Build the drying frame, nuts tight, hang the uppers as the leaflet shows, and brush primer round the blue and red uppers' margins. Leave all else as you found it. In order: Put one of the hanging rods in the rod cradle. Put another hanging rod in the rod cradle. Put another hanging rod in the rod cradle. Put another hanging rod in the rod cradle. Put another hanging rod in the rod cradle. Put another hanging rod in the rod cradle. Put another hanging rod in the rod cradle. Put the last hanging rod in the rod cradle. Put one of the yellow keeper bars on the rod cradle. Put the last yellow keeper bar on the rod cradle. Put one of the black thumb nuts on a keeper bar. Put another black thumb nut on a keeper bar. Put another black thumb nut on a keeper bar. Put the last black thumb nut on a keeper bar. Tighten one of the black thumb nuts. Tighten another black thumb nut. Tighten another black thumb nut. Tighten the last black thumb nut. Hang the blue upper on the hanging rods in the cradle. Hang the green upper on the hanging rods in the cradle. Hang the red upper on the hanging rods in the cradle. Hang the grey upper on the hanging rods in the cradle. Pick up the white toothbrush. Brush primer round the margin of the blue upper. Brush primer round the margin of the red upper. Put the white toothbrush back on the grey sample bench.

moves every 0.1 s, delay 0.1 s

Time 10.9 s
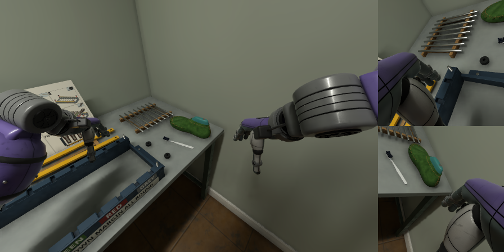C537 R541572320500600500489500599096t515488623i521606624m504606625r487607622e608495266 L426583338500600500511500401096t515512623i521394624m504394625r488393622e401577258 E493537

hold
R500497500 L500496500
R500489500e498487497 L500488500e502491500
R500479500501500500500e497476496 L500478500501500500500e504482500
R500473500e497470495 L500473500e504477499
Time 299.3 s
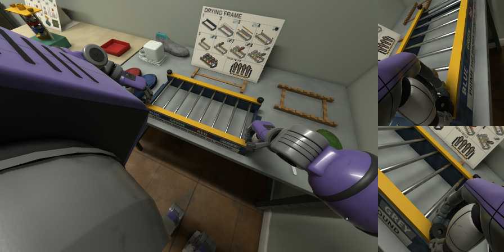C557 R557615308499600500524500597019t514528624i524563625m507563626r490542556e600564226 L450615359500600500400500496019t513470625i525436626m506436625r490458556e394552297 E540557

R499500499500540499500e478513527 L500500499500536501500
R499500499499538499500 L500500499500535501500t503487496
R498499499499529499500 L499500500500527500500e518466532
R498499499499515500500 L498500500500513500500
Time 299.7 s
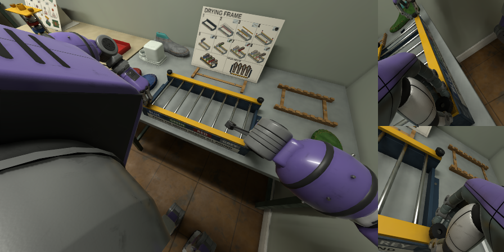C557 R557615308500600500574500568019t515528624i524562625m507563626r490542556e591571236 L450615360500600500412500548019t514471625i524437626m506437625r490457555e402544313 E540557

Li498508497
hold
R498500499
R498500499500499499500t501506499i499496499m500496499 Lt501494499i499505499m500504499
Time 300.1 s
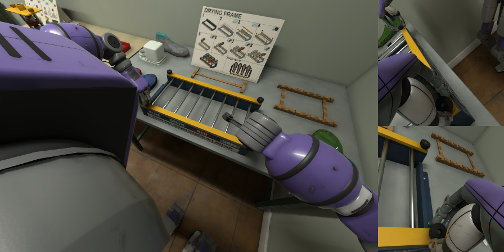C557 R557615308499600500582500557019t515528624i524562625m507563626r490542556e588573239 L450615360500600500418500558019t514470624i524436626m506436625r490457555e404538317 E540557

Rt500501500i500501500m500499500 Lt500501500i501500500m500501500
R498500499499491500500t500499500m500501500 L500500499500492500500i500499500m500499500
R498500499499476500500t500498500i500501500m500502500e518488487 L500501499500478501500t500502500i500499500m500498500e484532473
R499500499500466500500t500498500i500502500 L499501499500469501500t500502500i500498500m500498500
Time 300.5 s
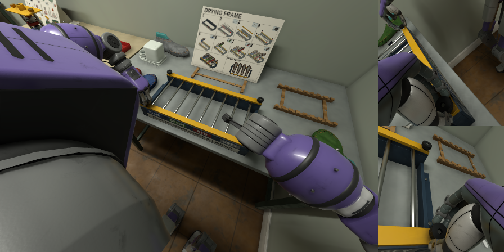C557 R557615308500600500579500561022t515527624i524564625m507564626r490542556e589572238 L450615360500600500416500554021t514472625i525435626m506435626r490457555e403540315 E540557

R499500499500459500500t500498500m500501500 L499500500500462500500t501502500i500497500m500497500
R499500500500451500500t500499500m500500499e527475473 L499500501501455500500
R500500500499445500500m500500499 L499500500501450500500
R500500499499444501500 L500500500500449500500m500500499r500502504
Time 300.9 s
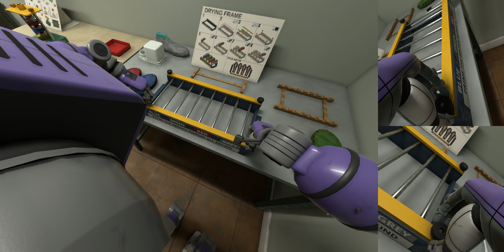C557 R556615308501600500530500595026t515525624i524566625m507567626r490542556e600564228 L450615360499600500400499502027t514474625i525432626m506432626r490457555e395552299 E540557

R500499500500448501500m500499499e516462496 L501500500500452500500m500501500
R501499501501455501500 L501499500501459499500r500502505e494505475
R502499501500461501500m500498499 L500500500500464499500
R501500501500463501500 L500501500500465500500i499501500r500501504
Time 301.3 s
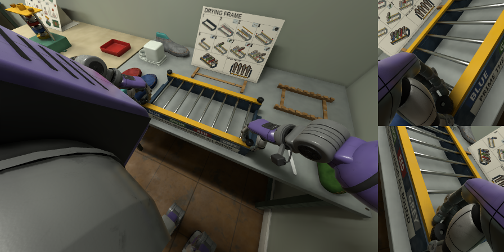C557 R556615308501600500456501590026t515525624i524566625m507567625r490542556e607549226 L450615360499600500422500438027t515474625i524432626m506432626r490459559e390555285 E540557

R501500501500462500500 L500500500500464500500r500500504
R500500501500461500500e489519514 L500499500500464500500r500500504
R499499500500456501500m500500501 L500500500500460500500r500500503e517534495
R499500499499450501500t500501500i500501500m500502501r500499502 L500501501500455501500
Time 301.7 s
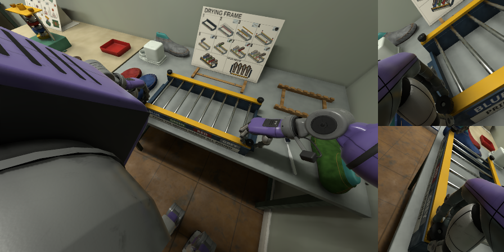C557 R557615308501600500415501553026t515525624i524566625m507566625r490542556e604549232 L450615359500600499464499407026t515474625i524432626m506433626r490459564e393563280 E540557

R500500500500445500500m500502500r500499505 L500500501500450501500
R499501501500443500500r500498506 L500500501501448500500
R499499501500458500500r500499505 L500500501501461500500
R500499500500480499500 L500500500500482501500
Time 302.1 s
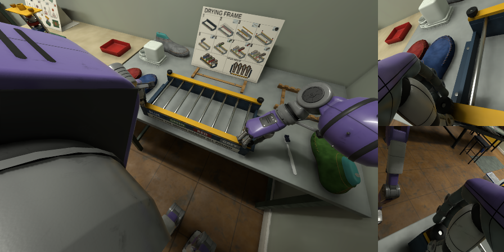C557 R557615308499600500402499478027t515526624i524567625m507568625r490541560e594553247 L450615359501600500533500406026t515474625i524432626m506433626r490460566e404578284 E540557

R500500499 L499500499t500499500
hold
Ri499499500r500500503 Lt500498500i500502500m500501500
Ri499495500m500495500 Lt500494500i500506500m500506500
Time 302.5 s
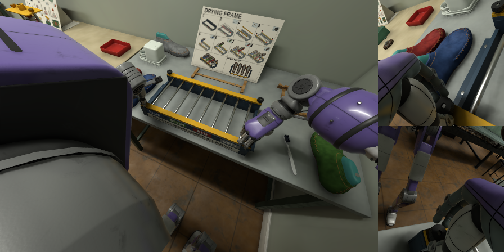C557 R557615308500600500408500461027t515525625i524567625m507568625r490541563e591552252 L450615360500600500548500412026t515474625i524432626m506433626r490460566e407581287 E540557

R500500500500501500500 L500500500500501500500t500498500i500506500
R500500500500502500500i500495500m500495500 L500500500500502500500i500507500m500506500
R500500500500502500500i500495500m500495500 L500501500500502500500i500502499
R500500500500508500500i500497500m500495500 L500501500500508500500t501491498i499504498m500503498
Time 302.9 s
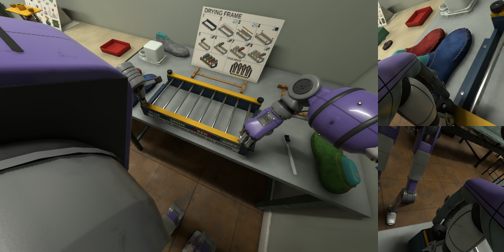C557 R557615308500600500407500463023t515525625i524563626m507564625r490541566e591552251 L450615360500600500547500411021t515474625i524436626m506438626r490460566e407581286 E540557

R501500500500518500500t500503499i500498499m500499499 L500501500499517500500t501486497i499506498m500504498r500500497
R501500500500528500500t501509498i499497498m499498498r500500499e518501477 L501500500500526500500t501482495i499508498m500505497
R501501500500536500500t502513497i499495498m499496497r500500497 L501500500500532500500r500500497
R500500500500540500500t502514497i499494498m499494497 L501500500500536500500t500484496r500500497e478474488
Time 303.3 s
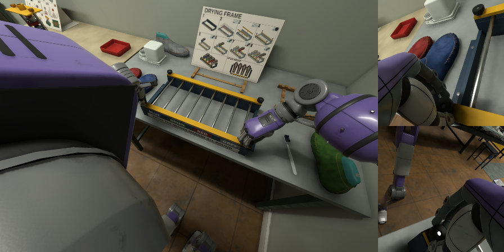C557 R557615308500600500401500486021t514526624i524561625m507563625r490541566e595553246 L450615360500600500525500403019t515472625i524437626m507438625r490460563e403577283 E540557

R500500500500541500500i499493498m500494498r500500497 L501500500500537499500t501485496m499506497
R500500500500540500500t502512497r500500497e517494471 L500500499500537499500i498509497r500500497
R500500500500541500500 L500500499500537500500
R500500499501540501500r500500497 L500500499500537500500m500507498r500499497
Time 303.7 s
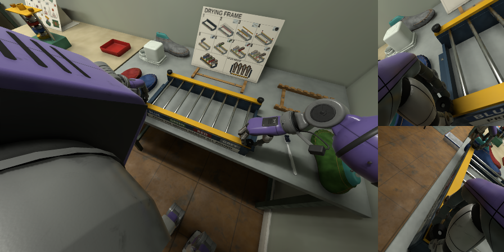C557 R557615308501600499410501544019t514528624i524561625m506563625r490541562e603552233 L450615359500600500472500404019t515471625i524437626m506438625r490460560e394565279 E540557

R500500499501539501500e507500481 L500500499500537500500
R500500499500539500500m500493497r500501497e501512484 L500500499500536500500
R500500499499540500500 L499500499499536500500t501486496r500499498
R500500499500541500500 L499500499499537500500
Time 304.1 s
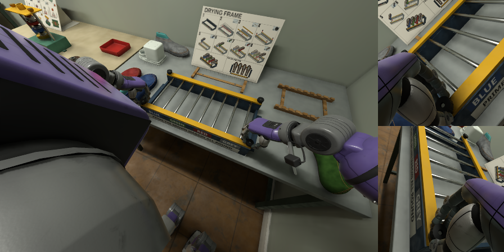C557 R556615308500600500449500586019t513528624i524561625m506563625r490541559e606552225 L450615359499600500427500432019t515471625i524436626m506438626r490459558e390553285 E540557

R500500499500541500500t504511498r500501498 L499500498500537500500
R500500499500541500500 L499500498500537500500
R500500499500541499500 L499500498499537500500
R500500499499541499500e481521519 L499500498499537500500
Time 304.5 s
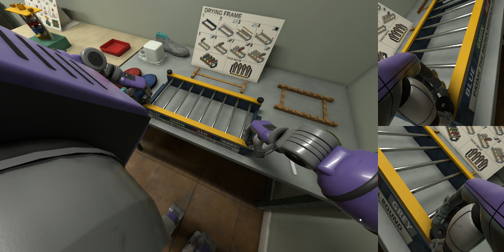C557 R556615308499600500507500600019t514528624i524561625m507564625r490542556e602563224 L450615360500600501402500480019t515471624i524436626m506437626r490458556e392551294 E540557

R500500499499542500500 L499500499499539500500
R499500499499542500500e477514528 L499500499499539501500
R499500498499541499500 L499500499500538501500
R499500498499532499500 L498500500500529501500e521464534
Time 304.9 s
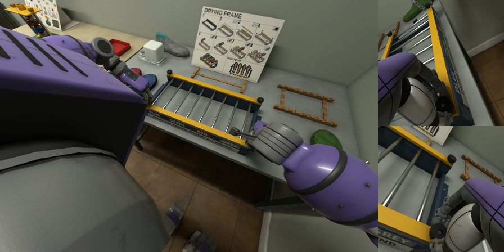C557 R557615308499600501562500578019t515528624i524562625m507563625r490542556e594570233 L450615360500600500406500535019t515471624i524436626m506437626r490458556e399545309 E540557

R499500498499516499500
L498499500500503500500
L498500499500501500500
hold
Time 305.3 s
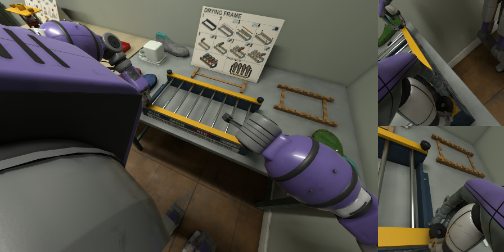C557 R557615308500600501582500557019t515528624i524562626m507563625r490542556e588574238 L450615360500600500418500558019t515470624i524436626m506437626r490458556e404536318 E540557

hold
Rt501505499i499496499m500496499 L498500499500499501500t500494499i499505499m500504499
R499500499499496500500t500501500i500500501m500499500 L498500499500496500500t500499500i500500501m500501500
R499500499499480500500t500499500i500501500m500501500e515490490 L499500499500482500500t500501500i500499500m500499500
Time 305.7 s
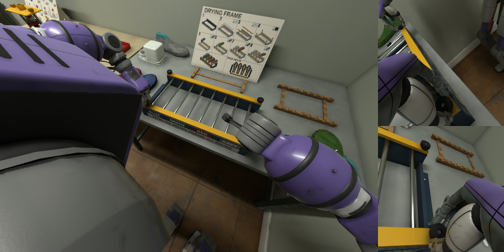C557 R557615308500600501582499557019t515528624i524562626m507563625r490542556e588574238 L450615360500600500418500558019t514470624i524436626m506437626r490458556e404536318 E540557

R499500499499463499500t500498500i500501500m500502500 L499501499500466501500t500502500i500499500m500499500e478534463
R499500499499452500500t500498499i500502499m500502499 L498501500500455501500i500498499m500498499
R499500499499447500500t500497500i500502500m500502500 L499500500500451500500t501502499i500497499m500498499
R499501499499445501500t500499500i500501499m500501499e526471476 L499500500500450500500m500498499
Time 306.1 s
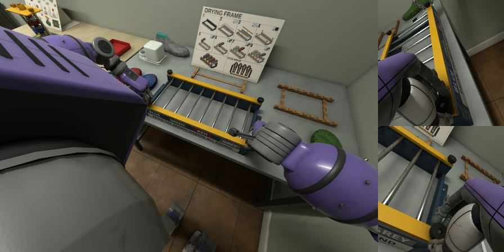C557 R557615308501600500547500588024t515526624i525565626m507566626r490542556e597567231 L450615360499600500402499519024t514473625i524434626m506434627r490458556e397548305 E540557

R500500499500444501500m500501500 L499499500501449500500t500501500i500498500
R500500500500449501500e516463497 L500499500501453500500
R501499501500456501500 L501499500500460499500e496514473
R502499502500462501500 L501501500500465499500r500500501e502523478
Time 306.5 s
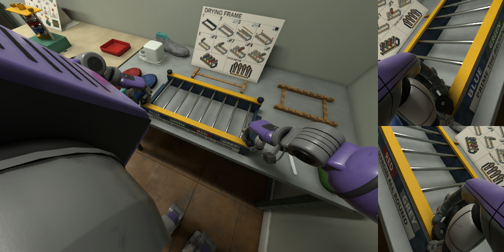C557 R556615308501600499470501595027t515525624i525566625m507569625r490542556e606554225 L450615360499600500414499449028t514474624i524431626m506432626r490458556e390551288 E540557

R501500501500463501500m500499500 L500501500500465500500i500501500r500501505
R501500501500463500500i499502500r500499504 L500500500500465500500t501500500
R500500501500462500500t500501500r500499505 L500500501500465500500i500501500m500501500r500501505
R499500500500456501500r500499505 L500500501500459500500i500501500r500501505
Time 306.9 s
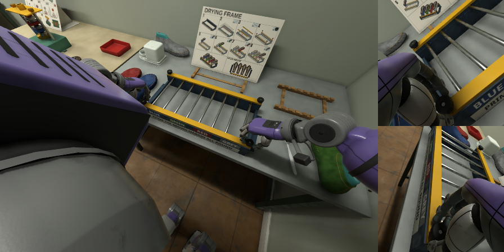C557 R557615308501600500424501565026t515525624i525566625m507568625r490542556e606547230 L450615359500600499451499413027t514474624i524431626m506432626r490459560e392561280 E540557

R499499500500449501500r500499506 L500500501500453501500r500501505
R499500500500445500500r500499505 L500500501501450501500
R499500501500444500500r500499504 L499500501501449500500
R499500501499458500500 L499500501500462500500
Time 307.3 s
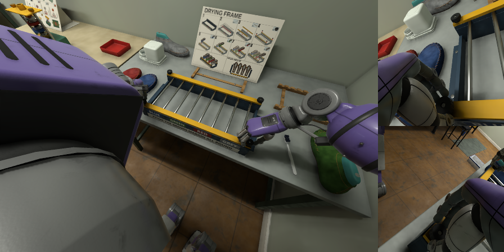C557 R557615308500600500400500499027t515526624i524568625m507567625r490540564e598552243 L450615360500600500515500401026t515474624i524432626m506433626r490460565e400575282 E540557

R499499500499480499500 L500500500500482501500
Lt500499500
R500500499500499499500t499502500
L499500500
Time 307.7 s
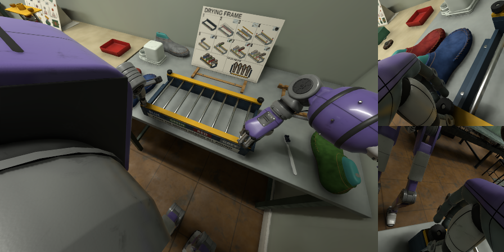C557 R557615308500600500408500462027t515525625i524568625m507567625r490540566e591552252 L450615360500600501548501412027t515475625i524432626m506433626r490460566e407581286 E540557

Rm500499500 L499500501499500500500t500499500i500502500m500501500
R500500500500501500500t500501500i500496501m500495500 Li500507500m500506500
Rm500495500 L500500500500501500500
R500500500500502500500i500495500m500495500 L500501500500502500500i500507500m500506500
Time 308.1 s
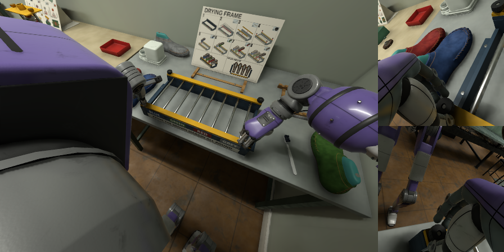C557 R557615308500600500408500462026t515525625i524567625m507566625r490540566e591552252 L450615360500600500548500412025t515475625i524435626m506434626r490460566e407581287 E540557

Ri500493500m500494500 L500501500500502500500i499502499m500506499
R500500500500508500500i500493499m500499499 L500500500500508500500i499503499m500501499
R501500500500518500500i500494499m500500499e513499486 L501500500500517500500t500492498i499505498m500502498
R501501500501528500500t500507499i499498499m499497499 L501500499500526500500t501487497i499508498m500503498r500500497
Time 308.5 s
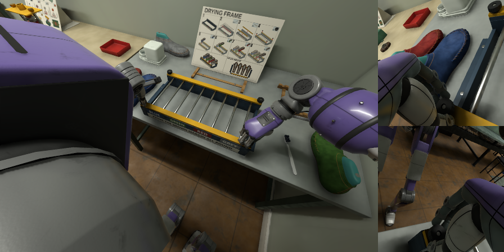C557 R556615308500600499406500467022t515524625i524561626m507562626r490540566e592552250 L450615360500600500542500409021t515475625i524438626m506440626r490460566e406580286 E540557

R501500500500536500500t501512497i499496498m499494498r500501498 L501500499500532500500t500489497i499507498
R501500500500540500500t502517496i498494498m499491497r500500497e520498468 L501500499500536500500t500490498i499508498m500505499r500500497
R501500500500540500500 L501500499500537500500t500489497i498509497m500506498r500500497
R501500500501541500500t502514497r500500497 L500500499499538499500t500488497i498510497r500500497
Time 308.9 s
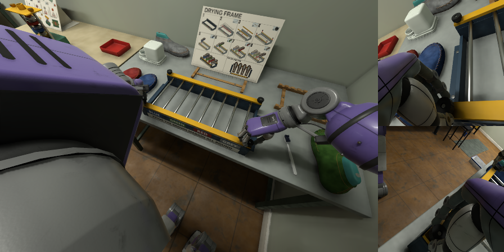C557 R557615308500600499401500515019t514527625i524560626m506562626r490541564e600552239 L450615360499600500500500400019t515472624i524438626m506439625r490460563e398572280 E540557

R500500500501540500500i499492498r500500497 L500500499499537499500m500507497
R501500499500540500500 L500500498500536500500r500499497
R500500499500540500500i498492497r500500497e507499483 L499500498500536500500
R500501498500538500500 L499500498499536500500t501488497r500499497
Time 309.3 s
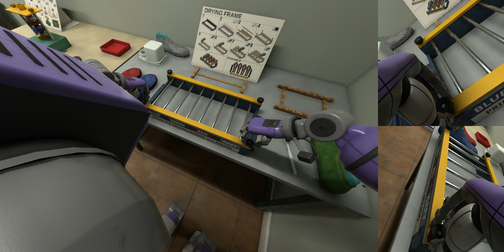C557 R557615308500600499427501569019t514528625i525561626m506562626r490540560e606549229 L450615360499600500447500415019t515472624i524438626m506439625r490460560e391559281 E540557

R500501498500539500500 L499500498499537500500
R500500499500541500500t503513496r500501498 L498500498499537500500
R501500499500541499500 L498500498500537500500r500499499
R500500499500542499500 L498500498500538500500
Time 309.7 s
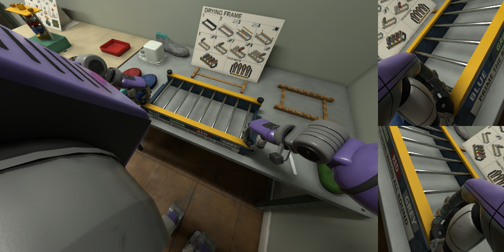C557 R556615308499600499476500597019t514528625i524561626m506563626r490541558e605554224 L450615360499600500411499454019t515472624i524437626m506438626r490459557e391551289 E540557

R500500498500541499500t503512497m500490496r500501499 L498500498499538500500
R500500498500542499500 L498500498499538500500
R500500498500541499500 L498500499499538500500
R499500498499541499500t501512497r500501499e478515528 L498500499499538501500e518477539
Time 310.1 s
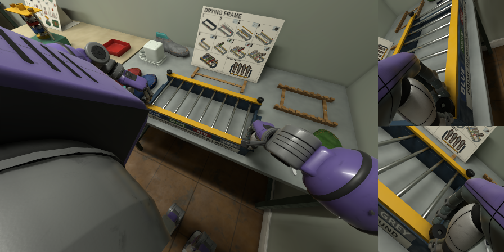C557 R557615308499600500535500594019t515528624i524562626m506562626r490542556e599565228 L450615359500600501400500507019t515472624i524437626m506438626r490458556e395550300 E540557

R499500498499541499500 L498500499499538501500
R499500498499533499500e479509524 L497500500500530501500e521462536
R498500498499516499500 L496499500500514501500
hold
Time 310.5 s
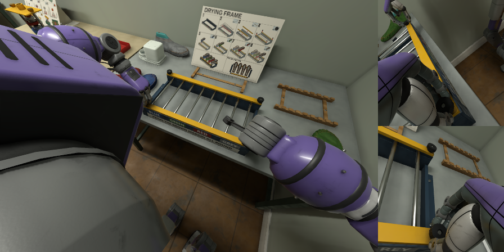C557 R557615308500600501580500560019t515528624i524562626m506562626r490543556e590571238 L450615359500600500417500555019t515472624i524437626m506439625r490458556e403537316 E540557

hold
Rt500509498i499493498m500493498 Lt500492498i499508498m500506498r500499500
R498500498499496500500t500503499i500498499m500498499 L497500500500497500500t500497499i500503499m500502499r500499500
R499500498499480500500t500499500i500501500m500501500 L498500500500482500500t500501500i500499500m500499500r500501500
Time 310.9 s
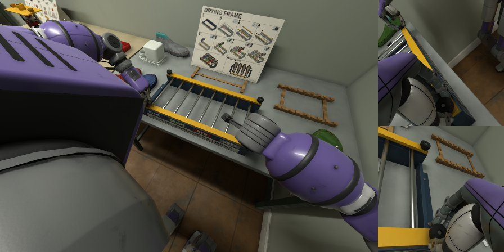C557 R557615308500600501582499557019t516528624i524562626m506562626r490543556e589571239 L450615360500600500418500558019t515472624i524437626m506438626r490458556e404536317 E540557

R499500499499462500500i500501500m500501500 L498500499499466501500t500502500r500501500
R499500499499451500500t500498500i499502500m500502500e530477471 L497500499500455501500t500502500i499498500m500499500e477532455
R499500499499447500500t500497500i500502500m500502500 L498500500500451501500t501503500i499498500m500499500
R499500499500445500500i499502500m500502500 L498500501500450500500i499497500m500499499
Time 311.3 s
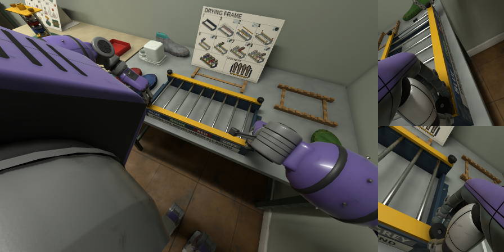C557 R557615308500600500547500588023t516527624i524565626m506565626r490543556e598565231 L450615360500600500402500518023t515473624i525435626m507434626r490458556e397548304 E540557

R498501499500445501500t500499500m500502499e520466485 L499501501501450500500t501500500
R500500500500449501500e515459498 L500500500501454500500t500499500i500499499e489506468
R501499500500458501500 L501499500500462499500e497516474
R502499501500462500500 L501500500500465499500
